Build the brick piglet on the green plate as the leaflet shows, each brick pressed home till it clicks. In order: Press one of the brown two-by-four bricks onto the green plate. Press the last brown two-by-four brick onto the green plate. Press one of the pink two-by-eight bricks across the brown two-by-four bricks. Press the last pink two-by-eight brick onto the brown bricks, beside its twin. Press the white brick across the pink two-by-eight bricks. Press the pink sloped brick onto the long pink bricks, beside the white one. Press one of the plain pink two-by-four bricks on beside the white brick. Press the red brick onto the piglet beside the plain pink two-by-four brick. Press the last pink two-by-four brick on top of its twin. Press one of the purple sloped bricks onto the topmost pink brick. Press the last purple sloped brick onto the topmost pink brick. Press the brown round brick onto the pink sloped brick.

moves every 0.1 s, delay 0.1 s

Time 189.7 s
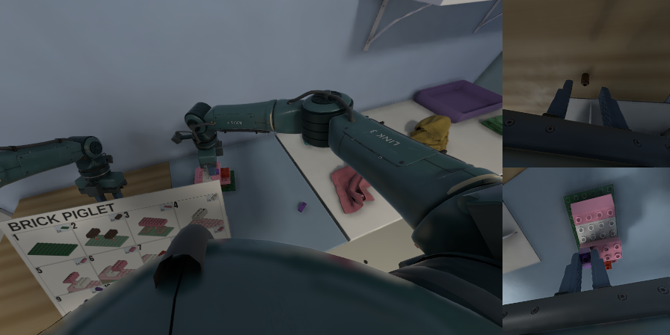C550 R468629353500600501487499599015e535555325 L390642323501594466600500502040e391551278 E485550

hold
hold
hold
R502503500
R502499500
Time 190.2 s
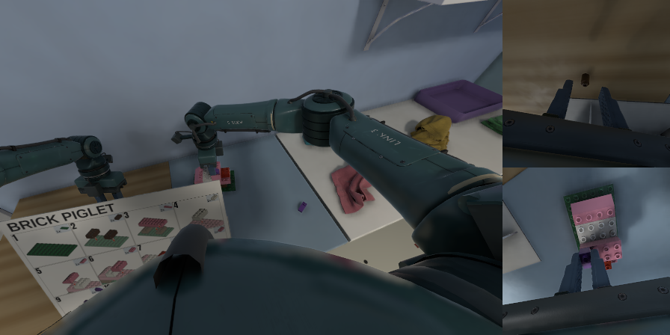C550 R469629353500600501487499599015e535555325 L390642323501594466600500503040e391551277 E485550

R501498500
R500497500
hold
R500499500
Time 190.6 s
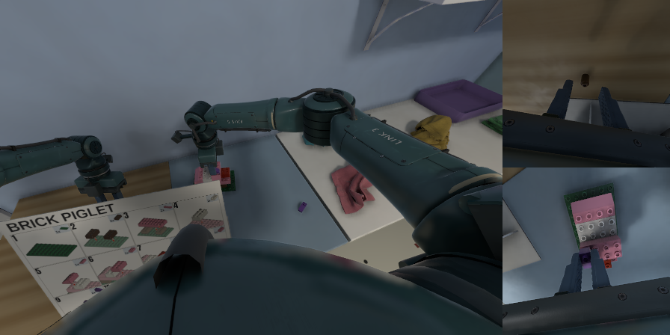C550 R469628353500600500487500599015e536554325 L390642323501594466600500503040e391551277 E485550

hold
hold
R499500500500501503500
R499500500499501504500
R500501500499501503500
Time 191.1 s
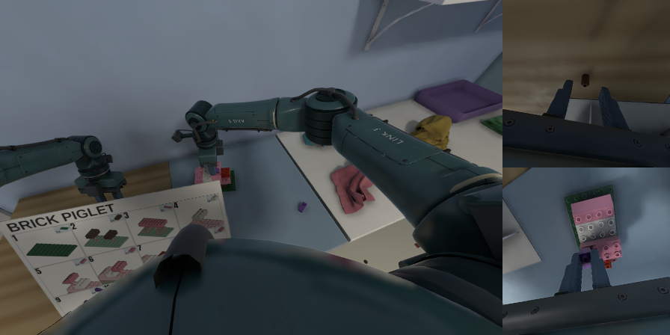C550 R469628353497600500488500599015e537554325 L390642323501594466600500503040e391551277 E485550

R500502500
R501503500
R502504500
R501506500
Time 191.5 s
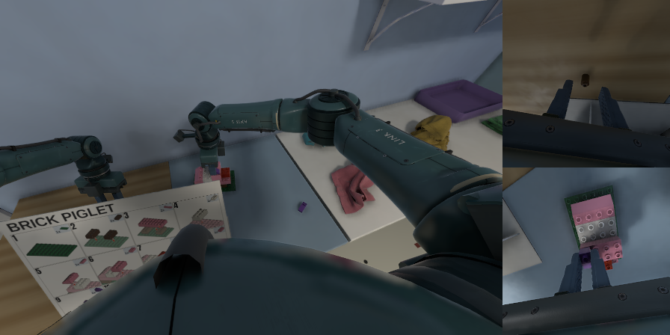C550 R469629353496600500489500599015e538555325 L390642323501594466600500503040e391551277 E485550

R500508500
R500512500
R500513500
hold
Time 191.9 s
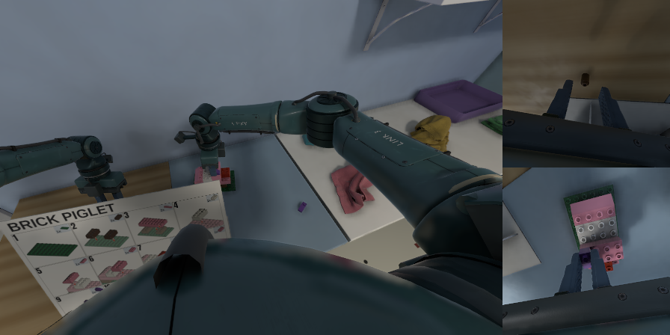C550 R469630353496600500489500599015e537556325 L390642323501594466600500503040e391551278 E485550

hold
R500508500
R500503500
R500502500
